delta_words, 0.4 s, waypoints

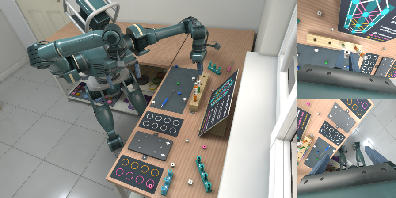R -173 538 688, 0 100 0, -88 0 -47, 110. L 184 686 880, 6 99 -14, -40 -11 -91, 15. Base. Camera 1638, -9 69 72, 99 13 0

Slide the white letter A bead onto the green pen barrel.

R right 0 L left 7 down 4 away 5 tipaway 0 close 15 B500500500
